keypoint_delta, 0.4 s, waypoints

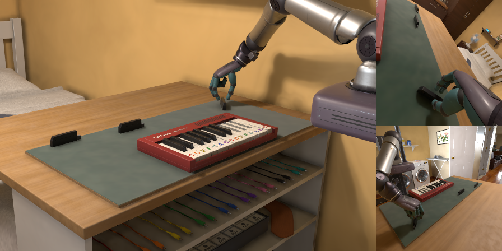R 145 447 1661, 0 100 0, -100 0 -4, 22, tips 15 28 124, 24 65 125, 6 66 125, -10 40 66, -21 39 60. Base. Camera 496, 1 32 95, 100 -3 0

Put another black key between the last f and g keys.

R500511499486500499512500500t500507500i500492500m500492500r500500500l500500500 B500500500
